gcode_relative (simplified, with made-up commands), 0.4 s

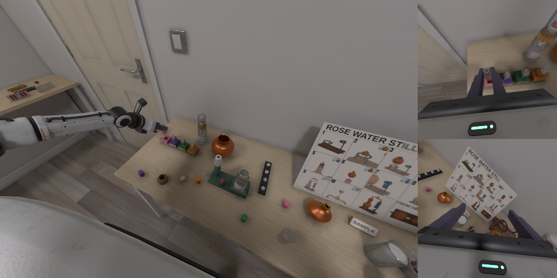R 336 -514 1057, 83 1 -55, 28 -87 41, 128. L 601 451 842, 68 -8 -73, -11 -99 0, 21. Base. Head 20 46. Camera 146 27 1340, 66 23 -72, 33 -94 0

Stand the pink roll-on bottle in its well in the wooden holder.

T2 G91 G1 X-3.3 Y-1.6 Z-15.3 A0.0 B0.0 C0.0 S0.0
